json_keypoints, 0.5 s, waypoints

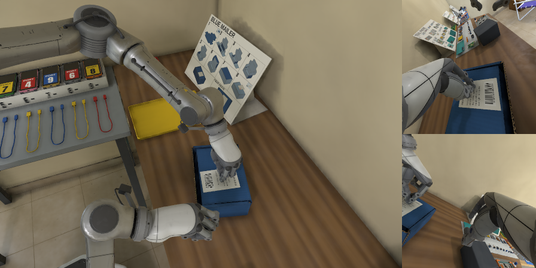R 506 -184 184, 45 -20 -87, 79 -37 50, 14, tips 16 29 123, 18 73 123, 7 47 80, -11 43 71. L 662 -34 100, 0 1 -100, -9 100 1, 0, tips 19 -54 131, 26 -59 137, 5 -41 128, -11 -47 60. Base. Camera 371 -407 795, 34 59 -74, 86 -50 -1
{"right": {"points": [452.0, -159.2, 288.1, 492.7, -177.4, 175.4, 519.6, -190.0, 192.3], "thumb": [16.2, 29.5, 122.5], "index": [17.6, 72.8, 123.3], "middle": [6.6, 47.0, 79.9], "ring": [-10.7, 43.4, 70.9]}, "left": {"points": [661.5, -35.4, 219.8, 660.8, -24.5, 99.9, 662.5, -44.4, 99.8], "thumb": [19.3, -53.6, 130.8], "index": [25.9, -58.7, 136.7], "middle": [5.4, -40.8, 127.6], "ring": [-10.7, -46.9, 60.3]}, "base": [0.0, 0.0, 0.000]}

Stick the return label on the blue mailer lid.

{"right": {"points": [451.5, -158.7, 288.1, 492.2, -177.0, 175.4, 519.1, -189.6, 192.4], "thumb": [16.0, 28.9, 122.3], "index": [17.5, 72.4, 123.2], "middle": [6.7, 47.4, 79.4], "ring": [-11.2, 43.3, 70.3]}, "left": {"points": [654.0, -17.2, 202.6, 652.8, -6.4, 82.7, 654.5, -26.3, 82.5], "thumb": [22.0, -78.2, 116.2], "index": [20.6, -36.3, 126.2], "middle": [5.3, -39.3, 126.5], "ring": [-10.6, -46.2, 60.6]}, "base": [-0.1, 0.0, 0.000]}
